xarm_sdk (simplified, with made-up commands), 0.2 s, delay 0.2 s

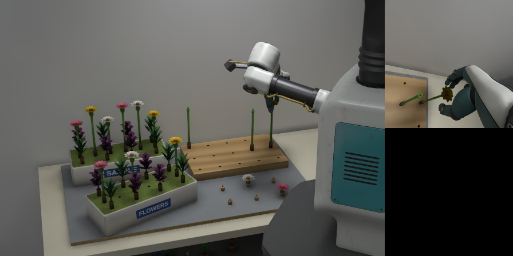R 388 -627 186, -11 -11 -99, 18 -98 9, 43, tips 15 18 124, 24 76 126, 7 77 126, -10 40 66, -22 39 60. Base. Camera -162 1010 989, 40 -80 -46, -90 -44 -2
arm.set_servo_cartesian([387.6, -626.8, 186.2, 175.0, 7.0, 9.9])
arm.set_gripper_position(385)
arm.move_thumb(15.0, 18.0, 124.4)
arm.move_index(23.7, 76.4, 125.7)
arm.move_middle(6.7, 76.5, 125.8)
arm.move_ring(-9.7, 40.4, 66.2)
arm.move_little(-21.6, 38.9, 60.0)
base.move(0.0, 0.0, 0.0)

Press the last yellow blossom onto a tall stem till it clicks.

arm.set_servo_cartesian([389.8, -635.0, 210.7, 176.8, 5.5, 10.1])
arm.set_gripper_position(388)
arm.move_thumb(15.1, 17.6, 124.5)
arm.move_index(23.7, 76.5, 125.7)
arm.move_middle(6.6, 76.7, 125.8)
arm.move_little(-21.4, 38.9, 60.1)
